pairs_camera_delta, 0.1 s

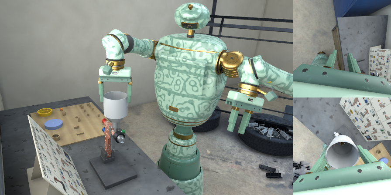R -118 4 875, -5 93 37, -100 -3 -5, 91. L 303 106 777, -25 96 11, -94 -21 -27, 34. Base. Camera 708, 4 -93 -37

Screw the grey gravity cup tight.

R: position x=-3 y=-3 z=+3 rotation rx=-0.4 ry=+24.4 rz=+8.9 grip=-10 | L: position x=-1 y=-1 z=+1 rotation rx=-0.1 ry=+0.0 rz=+0.0 | base forward=+0 left=+0 turn_left=+0.0
